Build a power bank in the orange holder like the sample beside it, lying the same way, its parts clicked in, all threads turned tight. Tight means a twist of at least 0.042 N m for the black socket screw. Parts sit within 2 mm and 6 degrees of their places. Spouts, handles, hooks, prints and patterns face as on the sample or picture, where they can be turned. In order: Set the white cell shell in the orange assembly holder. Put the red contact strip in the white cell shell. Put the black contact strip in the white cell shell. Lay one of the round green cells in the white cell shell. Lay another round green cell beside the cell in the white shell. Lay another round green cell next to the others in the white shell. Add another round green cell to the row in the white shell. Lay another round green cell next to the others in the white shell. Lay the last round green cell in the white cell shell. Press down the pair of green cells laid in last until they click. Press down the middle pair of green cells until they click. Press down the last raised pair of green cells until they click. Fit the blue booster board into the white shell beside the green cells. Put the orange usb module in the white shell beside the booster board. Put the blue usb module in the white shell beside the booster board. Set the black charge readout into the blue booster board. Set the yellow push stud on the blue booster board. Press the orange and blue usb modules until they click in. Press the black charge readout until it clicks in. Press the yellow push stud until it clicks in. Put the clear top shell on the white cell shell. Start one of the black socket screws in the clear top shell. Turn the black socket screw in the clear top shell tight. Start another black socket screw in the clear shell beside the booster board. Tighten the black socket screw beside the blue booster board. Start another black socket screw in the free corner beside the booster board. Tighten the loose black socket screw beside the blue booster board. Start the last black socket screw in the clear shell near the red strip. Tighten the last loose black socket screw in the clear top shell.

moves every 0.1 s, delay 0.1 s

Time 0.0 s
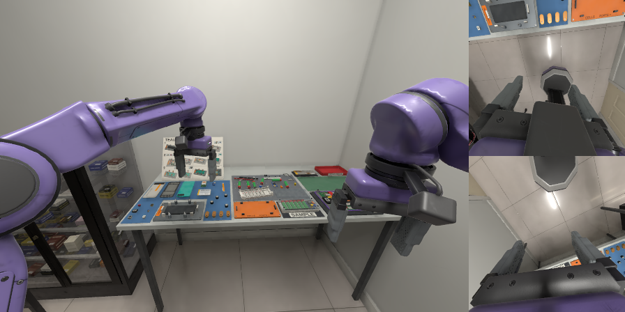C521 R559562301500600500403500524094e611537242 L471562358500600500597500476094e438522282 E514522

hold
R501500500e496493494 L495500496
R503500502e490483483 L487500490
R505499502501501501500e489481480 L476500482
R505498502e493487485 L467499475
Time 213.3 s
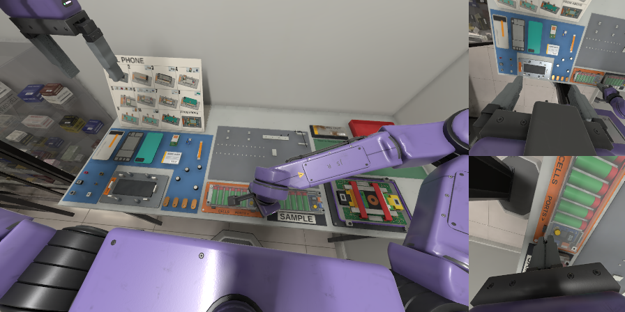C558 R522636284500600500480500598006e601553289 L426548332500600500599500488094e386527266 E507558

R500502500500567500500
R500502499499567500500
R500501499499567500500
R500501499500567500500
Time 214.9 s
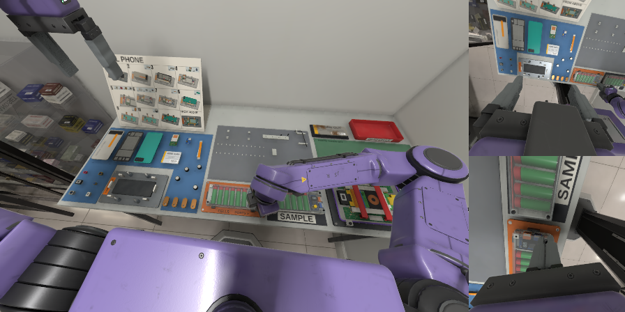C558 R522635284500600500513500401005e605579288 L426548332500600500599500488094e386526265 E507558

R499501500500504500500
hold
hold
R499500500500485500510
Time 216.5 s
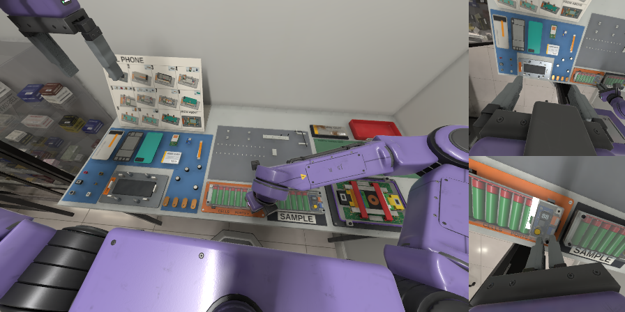C558 R522636284500600500580500560012e603560290 L426548332500600500599500488094e386527265 E507558

R500500500500430500500
R500500500500430500500
R500500500500430500500
R500499500500431500500
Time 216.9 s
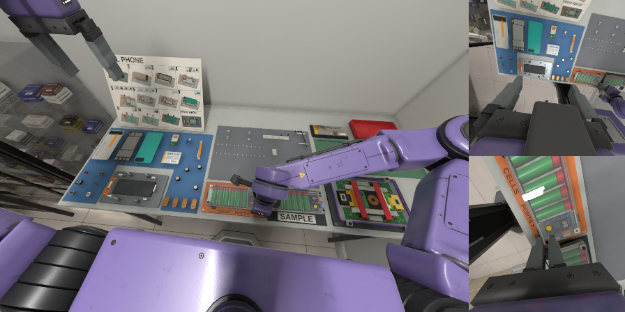C558 R522636284500600500505500600012e601554289 L426548332500600500599500488094e386527265 E507558

R501499500500431500500
R500500500500431500500
R500500500500430500500
R500500500500430500500
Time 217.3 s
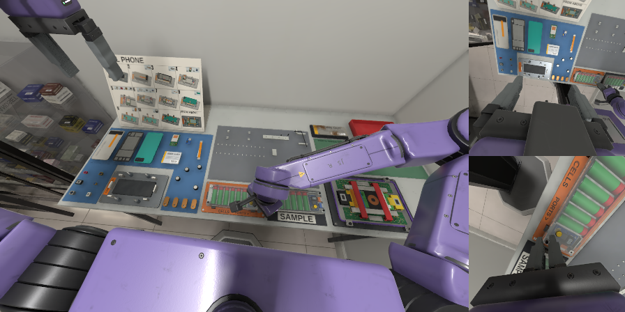C558 R522636284500600500435500576012e599549289 L426548332500600500599500488094e386527265 E507558

R500500500500430500500e496490499
R500500499499431500500
R500500500500431500500
R500500500500430500500
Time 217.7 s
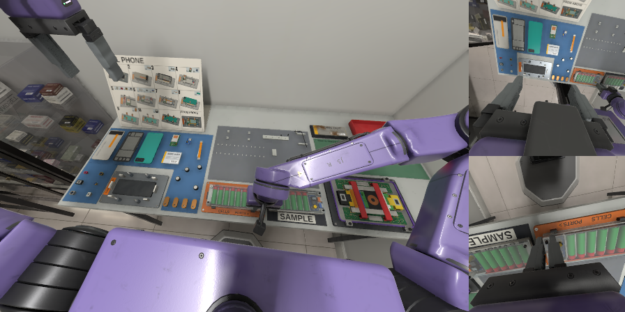C558 R521636284500600500401500488012e597544288 L426549332500600500599500488094e386527266 E507558

R500500500500431500500
R500500500500438499500
R500499500500448500500
R501500500500466500500
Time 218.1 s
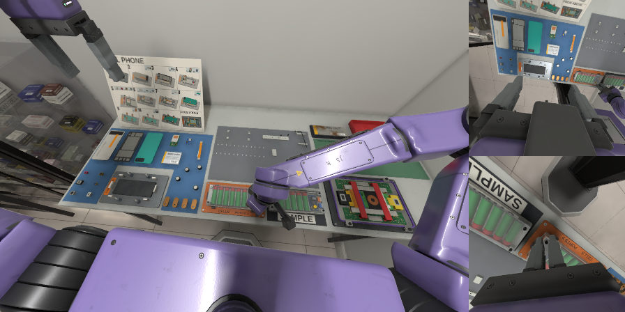C558 R521636284500600500435500424012e595541288 L426549332500600500599500488094e386527266 E507558

hold
R500500500
hold
hold
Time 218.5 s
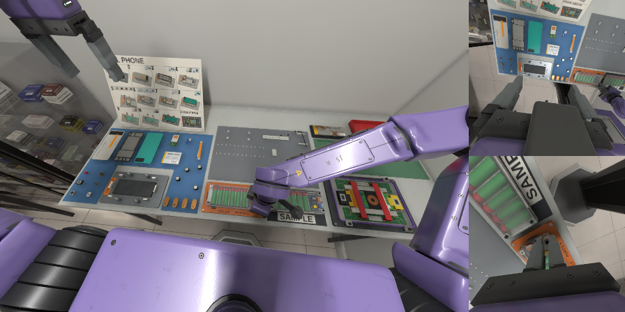C558 R522636284500600500460500408012e595540287 L426549332500600500599500488094e386527266 E507558

hold
R501500500500515500488
R501500500500531500500
R500500500500549500500
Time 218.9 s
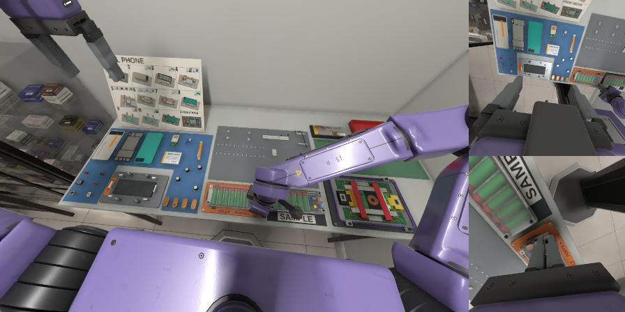C558 R522636284500600500451500413005e595540287 L426549332500600500599500488094e386527266 E507558

R500500500500560500500
R500500500500567500500
R500500500500569500500e507514502
R500500500500570500500
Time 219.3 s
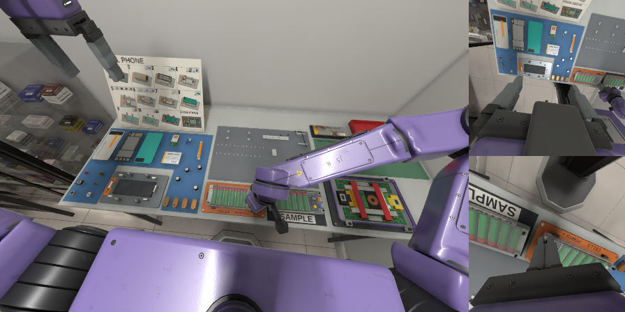C558 R522636284500600500405500469005e597544288 L426549332500600500599500488094e386527265 E507558

R500500500500570500500
R500500500500570500500
R500500500500569500500
R500500500500569500500
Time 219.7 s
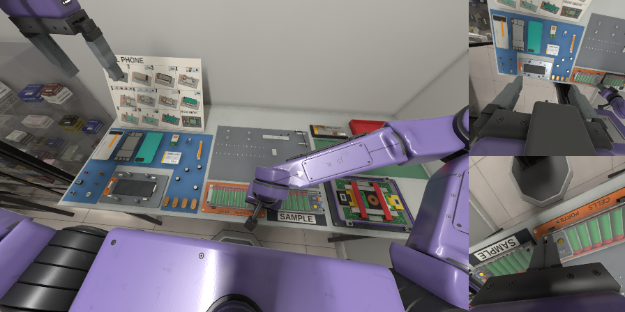C558 R522636284500600500410500544005e598547289 L426548332500600500599500488094e386527265 E507558

R500500500500570500500
R499500500500570500500e507517502
R499500500500570500500
R499500500501569500500
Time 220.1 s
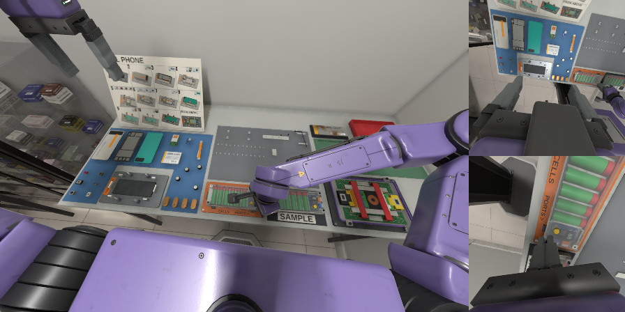C558 R522636284501600500486501599005e601554289 L426548332500600500599500488094e386527265 E507558

R499500500501569500500
R499500499501569500500
R499500500500570501500
R499500500500570501500
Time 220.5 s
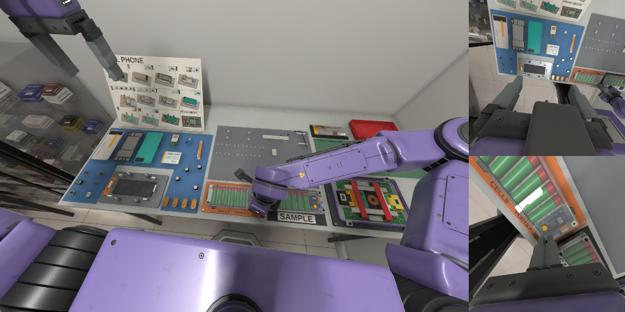C558 R522636284501600500567499574005e602560290 L426548332500600500599500488094e386527265 E507558

R499500500500570501500e507522499
R499500500500570500500
R500500500500570500500
R500500500500569500500
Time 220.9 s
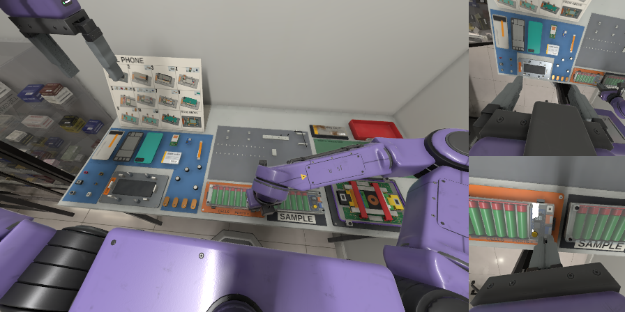C558 R522636284500600500600500496005e604567289 L426548332500600500599500488094e386527265 E507558

R500500500500569500500
R500500500500569500500
R500500500500569500500
R500500500500563500500
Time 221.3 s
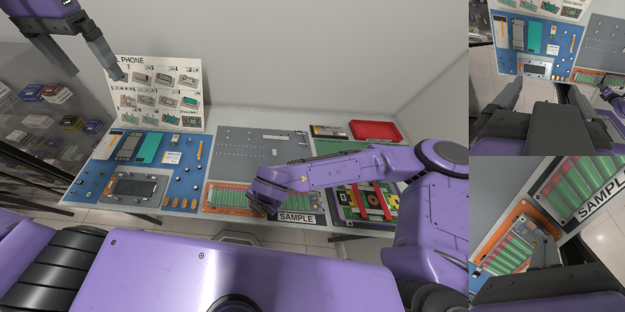C558 R522636284500600500561500421005e605574289 L426548332500600500599500488094e386527265 E507558

R500500500500553500500
R500500500500533500500
hold
R500500499500504500500
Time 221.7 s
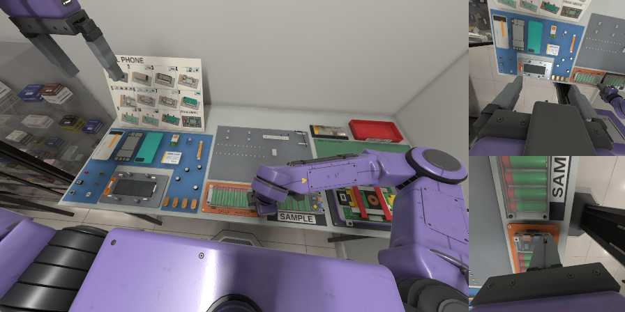C558 R522636284500600500507500400005e605579288 L426548332500600500599500488094e386527265 E507558

hold
hold
hold
R500500500499485500510
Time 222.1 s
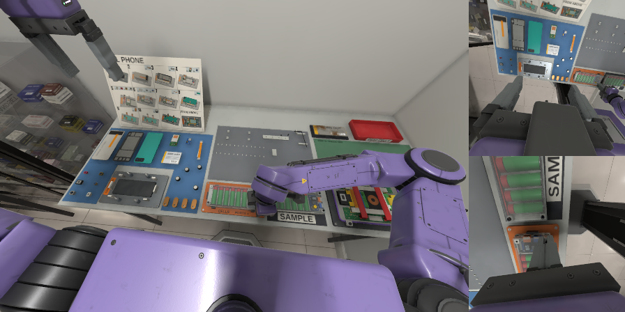C558 R522636284500600500505500400005e605579288 L426548332500600500599500488094e386527265 E507558

R500500500499469500507
R500500500500451500500
R500500500500440500500e500484502
R500500500500433500500
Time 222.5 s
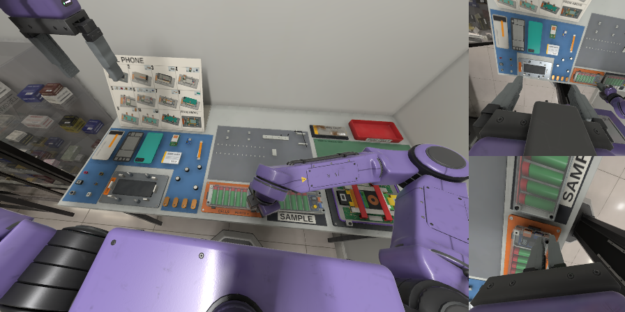C558 R522636284500600500554500416012e605574289 L426548332500600500599500488094e386527265 E507558

R500499500500431500500
R500499500500430500500
R500500500500430500500
R500500500500430500500
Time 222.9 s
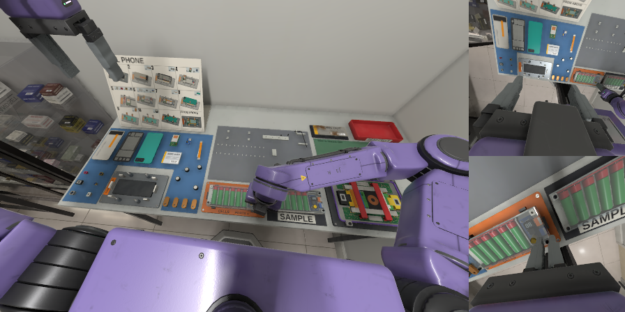C558 R522636284500600500599500488012e604567290 L426548332500600500599500488094e386527265 E507558

R500500500500431500500
R500499500500431500500
R500500500500431500500
R500500500500430500500
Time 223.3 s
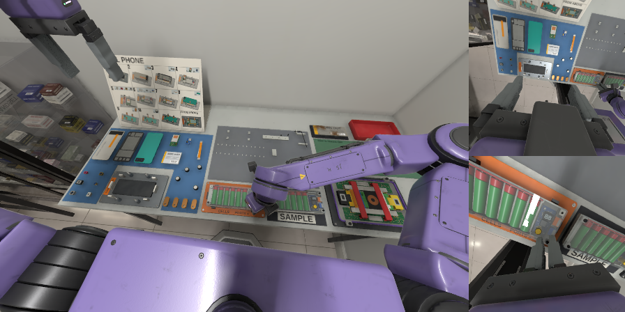C558 R521636284500600500573500568012e602559290 L426548332500600500599500488094e386527265 E507558

R500500500500430500500e497486499
R500499500499430500500
R500499500499431500500
R501500500500431500500
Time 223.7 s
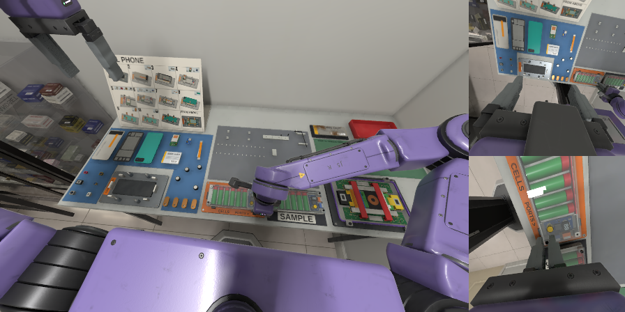C558 R521636284500600500495500600012e601554289 L426548332500600500599500488094e386527265 E507558

R500500500500431500500
R500500500500430500500
R500500500500430500500
R500500500500430500500
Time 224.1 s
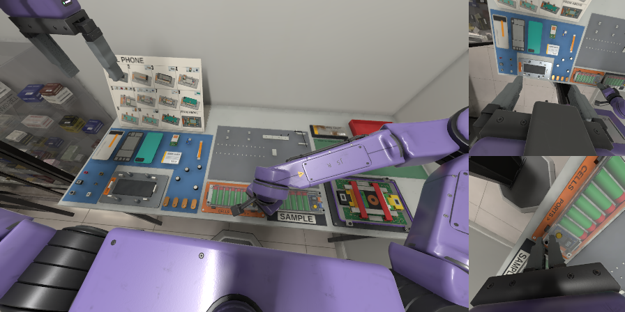C558 R522636284500600500420500560012e599548289 L426548332500600500599500488094e386527265 E507558

R500500500500430500500
R500499499500431500500
R500499500500431500500
R500500500500430500500
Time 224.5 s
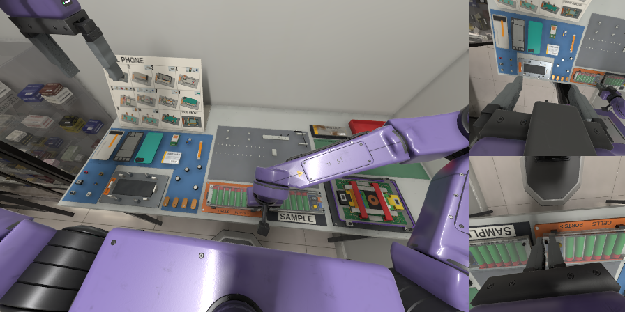C558 R521636284500600500403500477012e597543288 L426548332500600500599500488094e386527265 E507558

R501500500500431499500
R500500500500438500500
R500500500500448500500
R500500500500466500500
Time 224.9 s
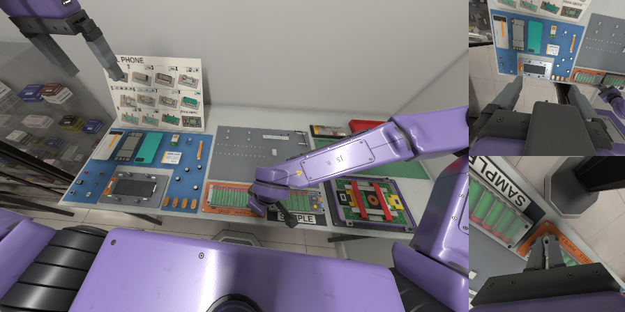C558 R522636284500600500447500415012e595540287 L426548332500600500599500488094e386527265 E507558

hold
hold
hold
hold
R500500500500515500488
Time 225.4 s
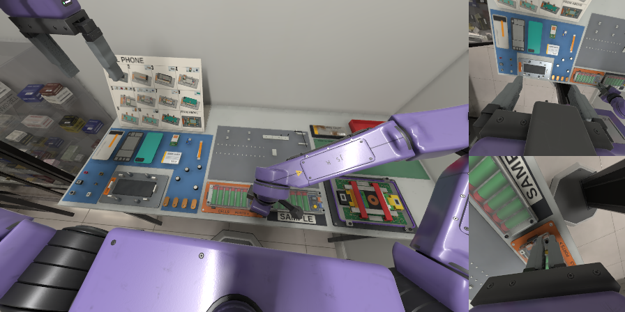C558 R522636284500600500460500408012e594539287 L426548332500600500599500488094e386527265 E507558

R500500499500531500500e504507502
R500500500500549500500
R500500500500560500500
R500500500500567500500
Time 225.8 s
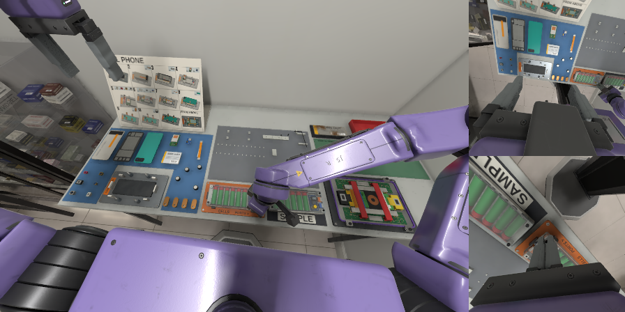C558 R522636284500600500426500432005e596542288 L426548332500600500599500488094e386527265 E507558

R500500500500569500500
R500500500500570500500
R500500499500570501500
R500500499500570501500
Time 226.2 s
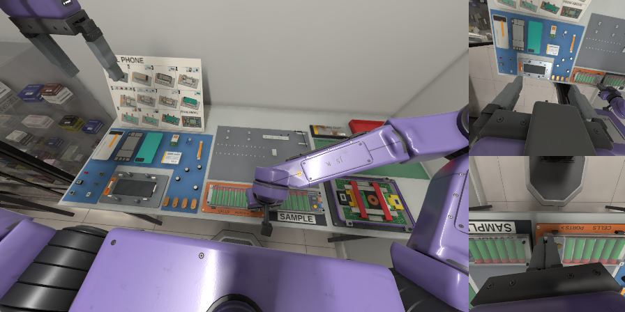C558 R522636284501600500400501501005e597544288 L426548332500600500599500488094e386527265 E507558

R499500499500569501500
R499500500500569500500e507516503
R499500500500570500500
R499500500500570501500
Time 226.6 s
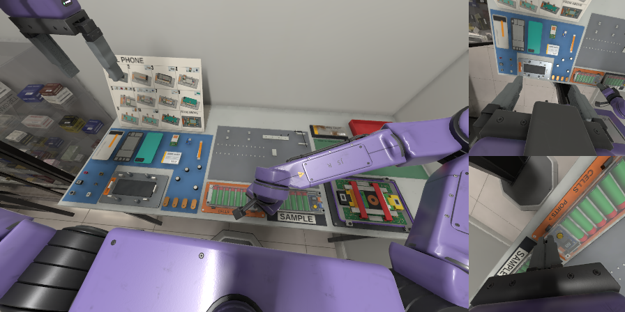C558 R522636284500600500445500584005e599551289 L426548332500600500599500488094e386527265 E507558

R499500500500570501500
R499500500500569501500
R499500500500569500500
R499500500500570500500
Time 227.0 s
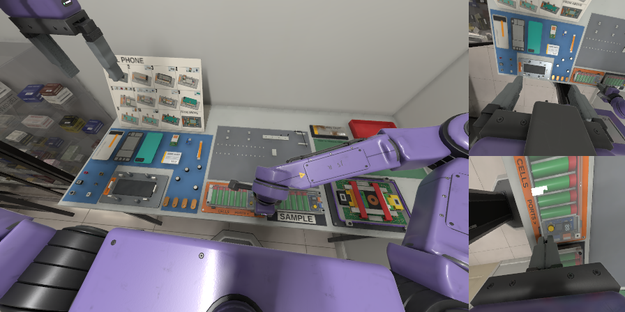C558 R522636284500600500529500596005e602556289 L426548332500600500599500488094e386527265 E507558

R499500500500570500500
R499500500500570500500
R499500500500569500500e506522500
R499500500500569500500
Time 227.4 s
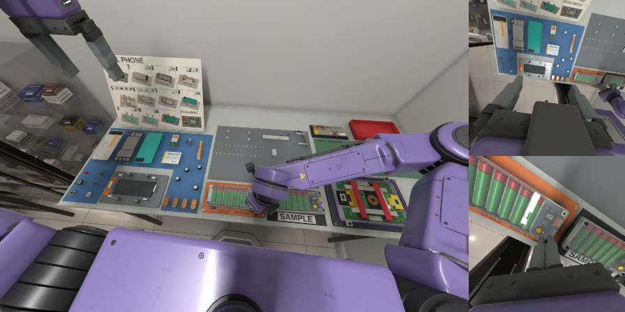C558 R522636284500600500592500539005e603563290 L426548332500600500599500488094e386527265 E507558

R499500500501570500500
R500500500501570500500
R500500500500570500500
R500500500500569500500
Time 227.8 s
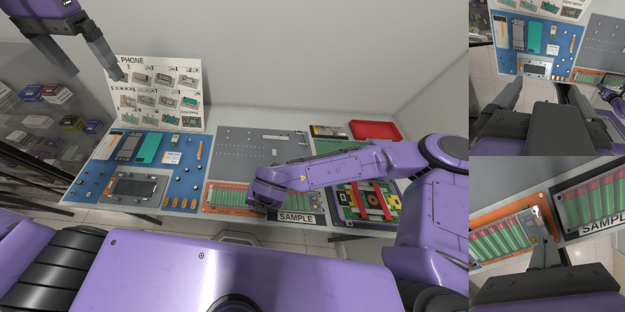C558 R522636284500600500589500454005e605571289 L426548332500600500599500488094e386527265 E507558

R500500500500568500500
R500500500500562500500
R500500500500553500500
R500500499500534500500
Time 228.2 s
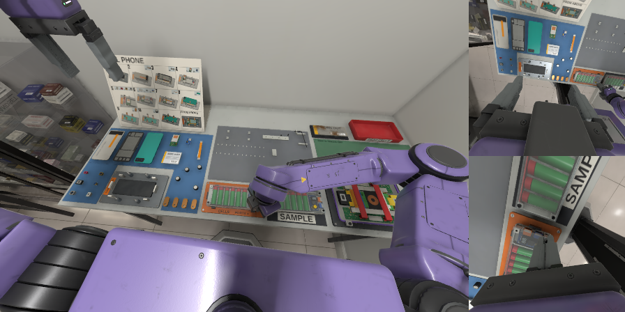C558 R522636284500600500527500404005e605577288 L426548332500600500599500488094e386527265 E507558

hold
hold
R500500500
hold
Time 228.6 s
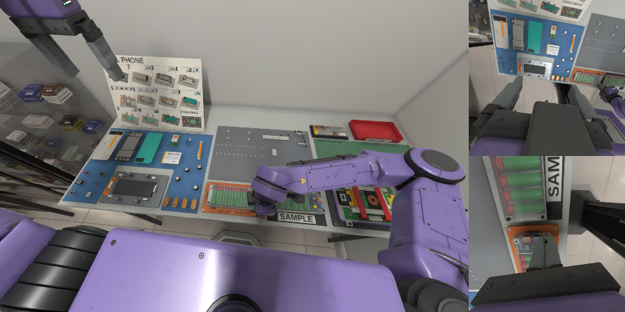C558 R522636284500600500506500400005e605579288 L426548332500600500599500488094e386527265 E507558

R500500500500498500510
R500500500500486500507
R500500500500470500500
R500500500500452500500
R500500500500440500500
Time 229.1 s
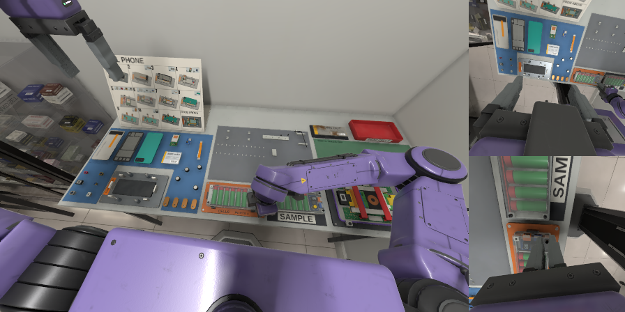C558 R522636284500600500528500404012e605576289 L426548332500600500599500488094e386527265 E507558

R500500500500433500500
R500499500500431500500
R500499500500430500500
R500499500500430500500e496482501
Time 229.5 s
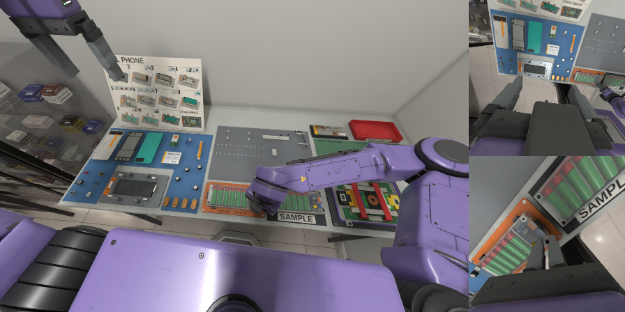C558 R522636284500600500590500456012e604568289 L426548332500600500599500488094e386527265 E507558

R500500500500430500500
R500500500499431500500
R500500500500431500500
R500500500500430500500
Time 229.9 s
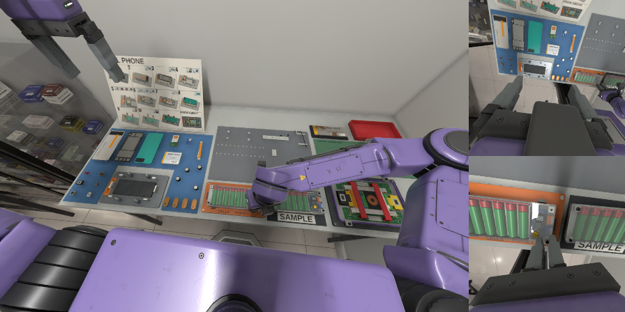C558 R522637284500600500591500541012e603562290 L426549332500600500599500488094e386527266 E507558

R500500500500430500500
R500500500500430500500
R500500500500431500500e495486499
R500500499500431500500
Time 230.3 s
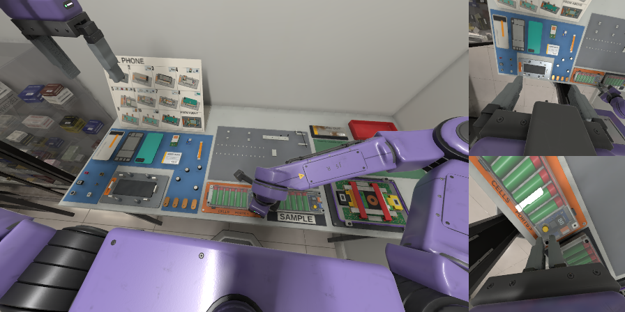C558 R521637284500600500527500596012e601555290 L426549332500600500599500488094e386527266 E507558

R500499499500431500500
R501499500500430500500
R501500500500430500500
R500500500500430500500
